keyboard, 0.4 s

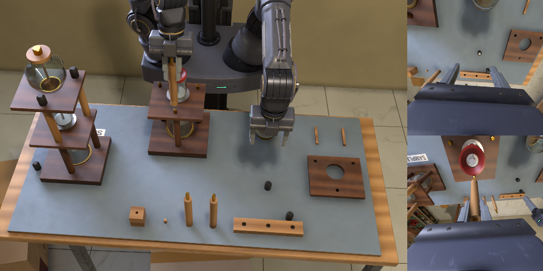R -88 922 895, -3 96 -29, 100 1 -7, 21. L 172 1042 766, 0 100 0, 100 0 -7, 73. Base. Camera 1280, 0 80 60, 100 0 0

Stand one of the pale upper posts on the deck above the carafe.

R> d1 f16 i2 x21
